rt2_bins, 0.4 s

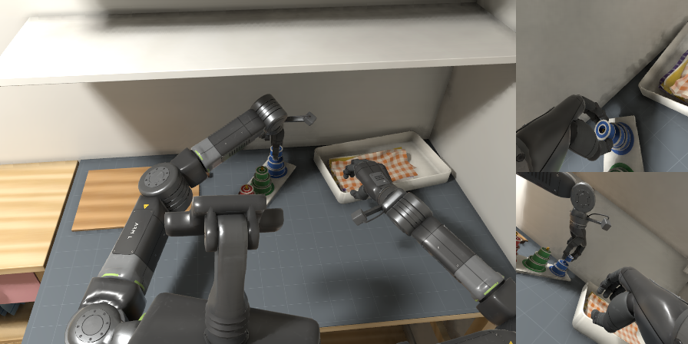R 626 -198 106, 54 30 -79, 69 38 61, 30, tips 15 24 124, 21 69 125, 4 69 125, -13 70 122, -28 72 109. L 751 18 86, 0 -3 -100, -99 -11 0, 28, tips 14 -23 125, 24 -66 126, 6 -66 125, -10 -43 56, -22 -41 51. Base. Camera -198 -105 855, 73 14 -67, 19 -98 1

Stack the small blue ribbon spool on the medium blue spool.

0 128 128 128 128 128 128 175 128 128 128 128 128 128 128 128 128 128 128 128 128 128 128 128 128 120 128 128 128 220 128 128 128 128 128 128 128 128 128 128 128 128 128 128 128 128 128 128
